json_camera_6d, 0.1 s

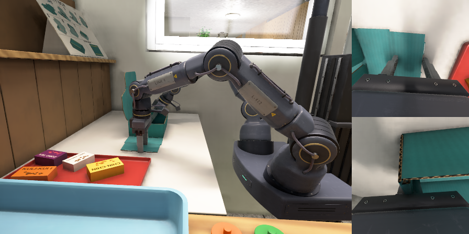R -139 17 1127, -57 79 23, -4 25 -97, 9. L -130 113 787, -3 95 31, -10 30 -95, 60. Base. Camera 323, 3 -97 -25
{"right": {"position": [-0.139, 0.017, 1.127], "rotation": [0.824, 0.556, 0.111, -0.040, 0.253, -0.967], "gripper": 0.009}, "left": {"position": [-0.130, 0.113, 0.787], "rotation": [0.995, 0.059, -0.085, -0.099, 0.303, -0.948], "gripper": 0.060}, "base": [0.000, 0.000, 0.000]}

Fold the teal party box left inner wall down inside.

{"right": {"position": [-0.139, 0.022, 1.128], "rotation": [0.805, 0.583, 0.113, -0.046, 0.251, -0.967], "gripper": 0.004}, "left": {"position": [-0.130, 0.110, 0.792], "rotation": [0.994, 0.071, -0.082, -0.100, 0.311, -0.945], "gripper": 0.060}, "base": [0.000, 0.000, 0.000]}
